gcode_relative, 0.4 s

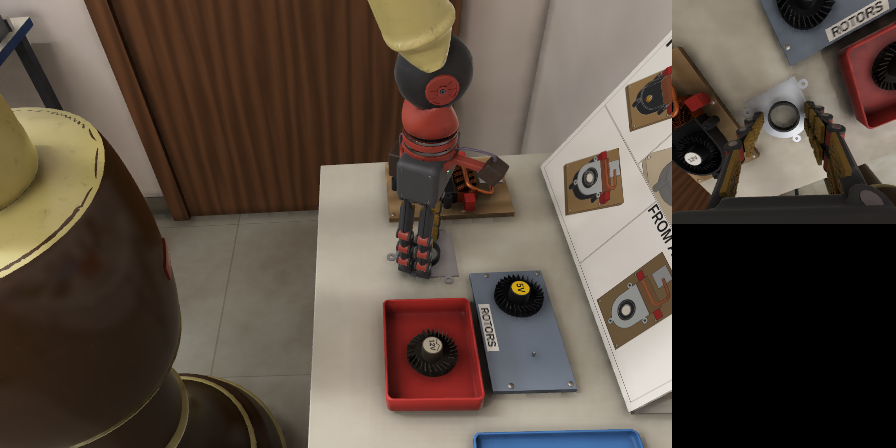R 556 -76 24, -1 0 -100, -65 -76 0, 60. Camera 348 -575 625, 12 69 -71, 96 -25 -8

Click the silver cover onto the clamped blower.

G91 G1 X0.1 Y-0.5 Z-0.2 A0.0 B0.2 C0.0 S14.6
